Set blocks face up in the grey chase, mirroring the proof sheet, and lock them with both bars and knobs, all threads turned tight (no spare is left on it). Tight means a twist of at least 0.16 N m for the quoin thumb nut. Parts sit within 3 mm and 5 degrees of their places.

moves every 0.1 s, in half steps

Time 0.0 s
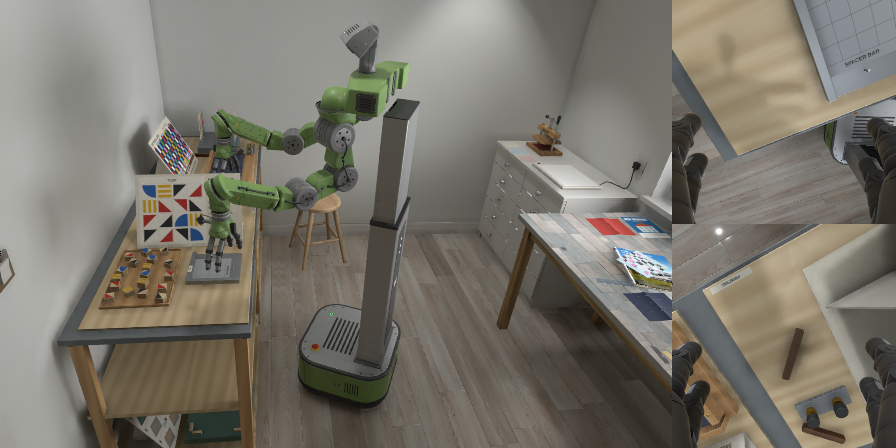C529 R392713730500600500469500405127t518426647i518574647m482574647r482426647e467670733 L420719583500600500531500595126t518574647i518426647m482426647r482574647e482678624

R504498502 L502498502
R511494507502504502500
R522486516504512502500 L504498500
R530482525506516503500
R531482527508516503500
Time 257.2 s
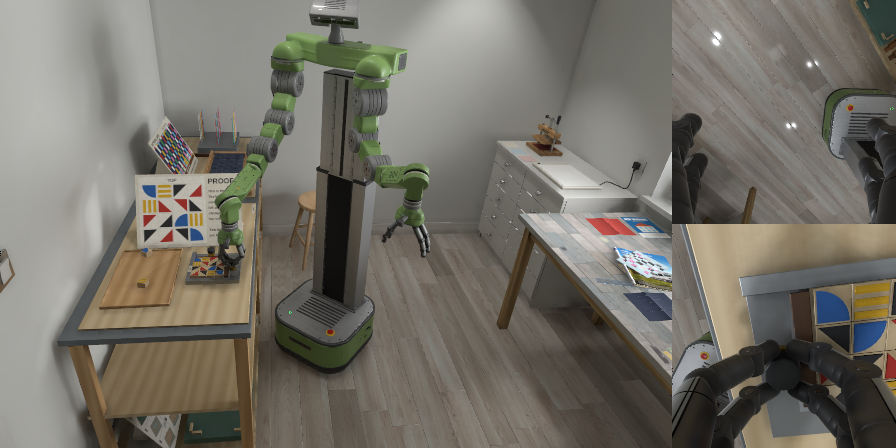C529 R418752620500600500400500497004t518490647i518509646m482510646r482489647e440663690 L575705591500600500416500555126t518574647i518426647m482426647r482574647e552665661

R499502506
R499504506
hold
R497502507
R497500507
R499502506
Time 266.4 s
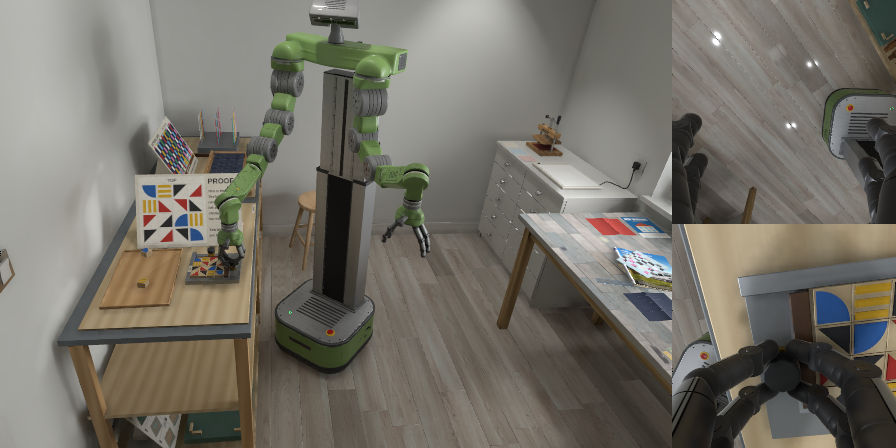C529 R418752620500600500400500497005t518489647i518509646m482509646r482489647e440663689 L574705591500600500416500555126t518574647i518426647m482426647r482574647e551665662

R499504504
hold
R495502505
R495500507
R497500507
R499502506
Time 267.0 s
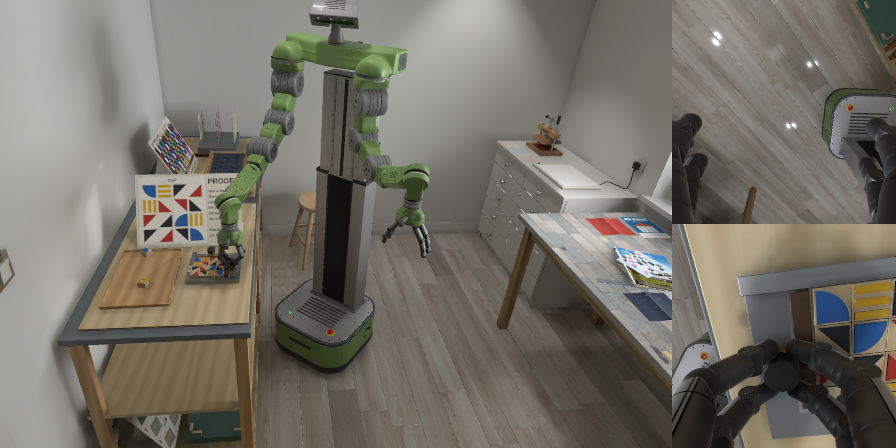C529 R418752620500600500400500497005t519489647i518509646m482509646r482489647e440664690 L575705591500600500416500555126t518574647i518426647m482426647r482574647e551665661

hold
R501504506
hold
R499504506
R499502508
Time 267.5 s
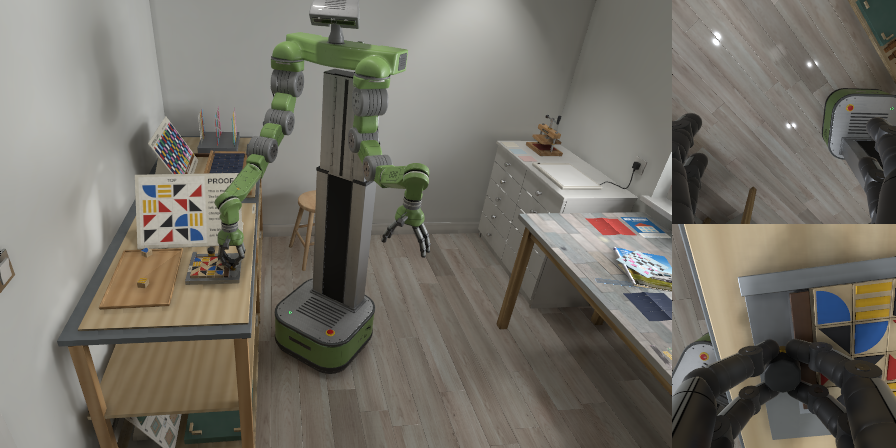C529 R418752620500600499400500497005t519489647i518509646m482509646r482489647e440664690 L574705591500600500416500555126t518574647i518426647m482426647r482574647e551665662

R500502510
R499502508
R499504506
R499504504
hold
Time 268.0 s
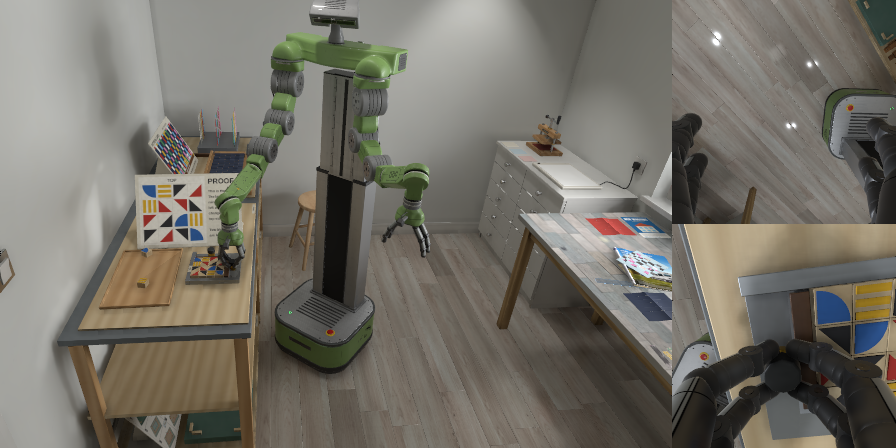C529 R418752620500600500400500497005t519489647i518510646m482509646r482489647e440664690 L575705591500600500416500555126t518574647i518426647m482426647r482574647e551665662

hold
R499504506
R502502510
R502500510
R502500510
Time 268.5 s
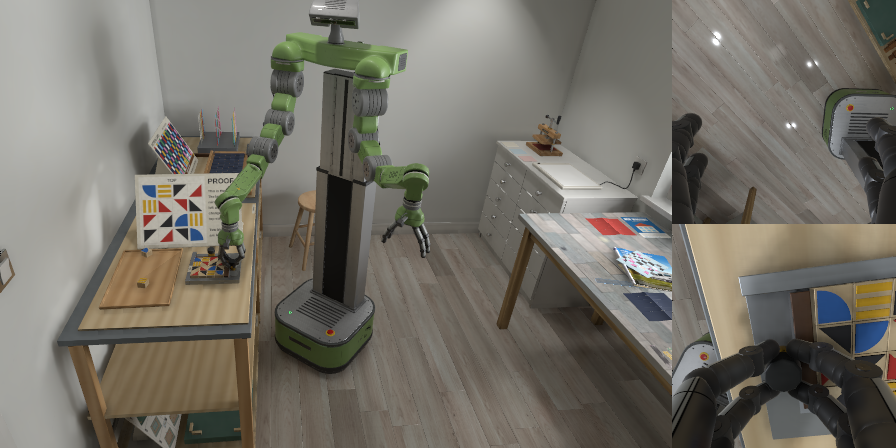C529 R418752620500600499400500497005t519489647i518510647m482510647r482490647e440664690 L574705591500600500416500555126t518574647i518426647m482426647r482574647e551665662

R504498510
R503500508
R501502506
R501504506
R501506504
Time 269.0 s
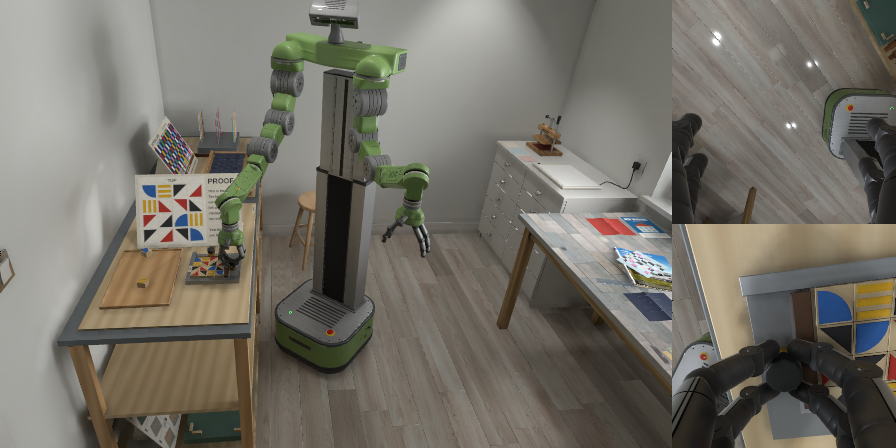C529 R418753620500600499400500497005t519490647i518510647m482510647r482490647e440664690 L574705591500600500416500555126t518574647i518426647m482426647r482574647e551665662

hold
R503504508
R503502508
R503502504
hold
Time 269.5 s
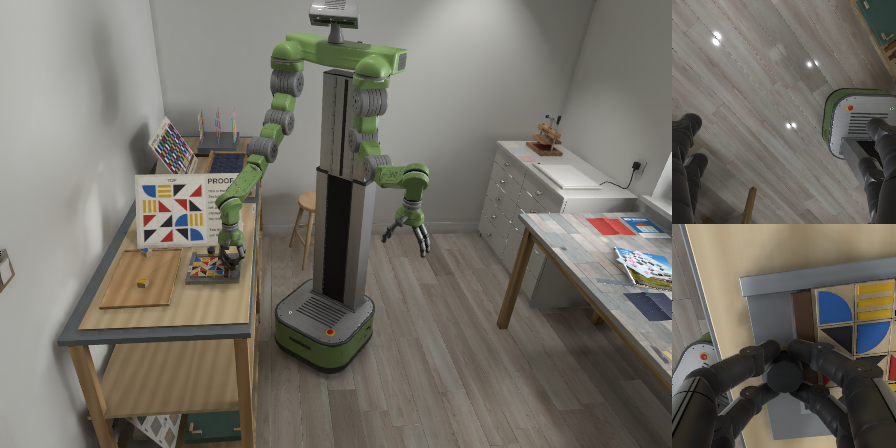C529 R418753620500600500400500498005t518490647i518511647m482510647r482490647e440664690 L574705591500600500416500555126t518574647i518426647m482426647r482574647e551665661

R501502504
hold
hold
R503502504
R505500503
R503500504
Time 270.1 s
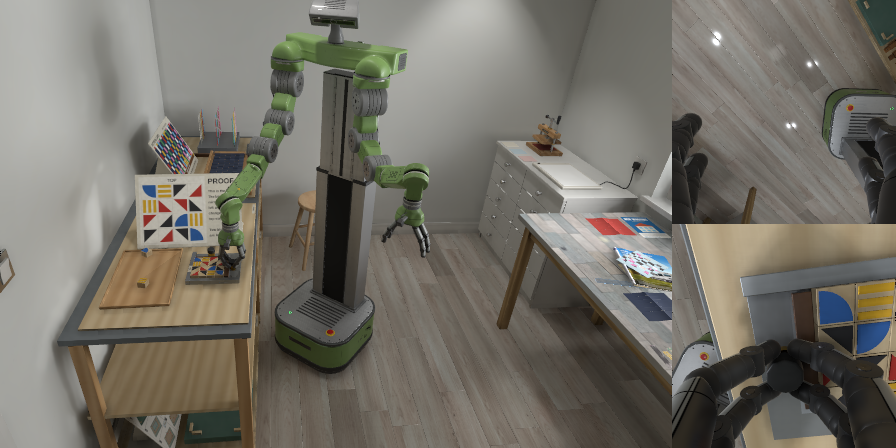C529 R418753620500600500400500498005t518490647i518511647m482511647r482490647e440664690 L574705591500600500416500555126t518574647i518426647m482426647r482574647e551665661

hold
R501502504
R501504504
hold
hold
R501504504500542500500
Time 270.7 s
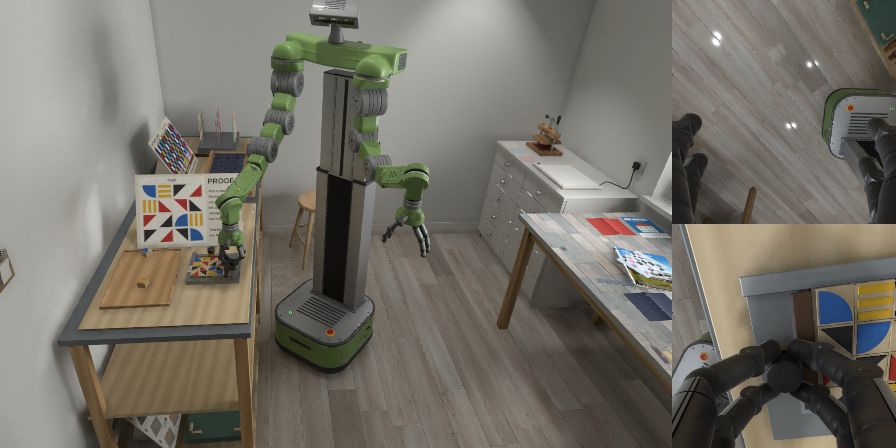C529 R418753620500600500400500497005t518490647i518511647m482510647r482490647e440664689 L575705591500600500416500555126t518574647i518426647m482426647r482574647e552665661

R501504504500586500500
R501502504500606498500
R501502504500614498500
R501502504500620500500
R501502504500620500500
